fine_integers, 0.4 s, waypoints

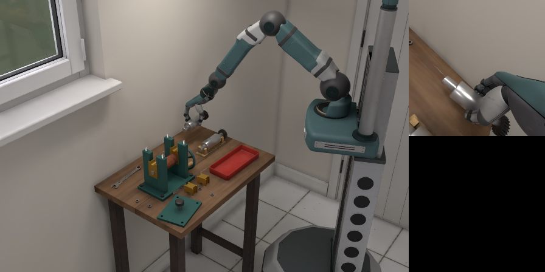R 638 -92 100, -6 12 -99, 94 -33 -10, 35, tips 15 22 124, 24 71 126, 6 71 126. Base. Camera 168 1896 1266, 18 -84 -52, -98 -21 0
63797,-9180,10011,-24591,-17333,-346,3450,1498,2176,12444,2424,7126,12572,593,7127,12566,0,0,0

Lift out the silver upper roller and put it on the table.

63797,-9206,4212,-24586,-17331,-341,1940,1750,5139,11528,2209,5294,12063,537,5522,11933,5,0,1
